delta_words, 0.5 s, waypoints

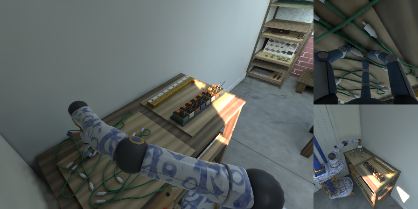R -305 665 507, 3 100 6, 43 -7 90, 39, tips 0 -48 146, 15 9 146, -15 8 146. Base. Camera 1537, -2 63 78, 100 3 0

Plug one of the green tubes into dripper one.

R right 1 down 3 tipaway 0 close 4t500505503i500500500m500500500 B499500500
